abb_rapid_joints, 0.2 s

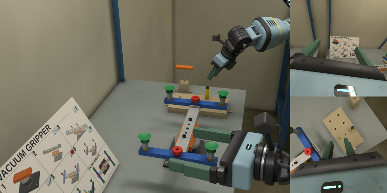R joints 142 74 -113 111 -108 75 -118, 535 -446 197, 46 -19 -87, -38 -92 0, 34. L joints 19 80 42 139 55 -52 -140, 472 370 435, 98 -15 -8, -16 -98 -9, 110. Torso joints 417. Base. Camera 373 870 825, 29 -83 -48, -95 -31 -5
T_ROB_R: MoveAbsJ [142.5,73.6,-113.3,111.1,-108.2,74.6,-117.9], vmax, fine, tool0;
T_ROB_R: g_MoveTo 34.2;
T_ROB_L: MoveAbsJ [18.6,79.7,41.7,138.7,54.8,-52.2,-139.6], vmax, fine, tool0;
T_ROB_L: g_MoveTo 110.0;
Set_torso [417.1];
Set_base [0.0,0.0,0.0];

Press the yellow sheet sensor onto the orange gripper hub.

T_ROB_R: MoveAbsJ [138.7,74.0,-113.6,103.8,-110.2,70.2,-120.5], vmax, fine, tool0;
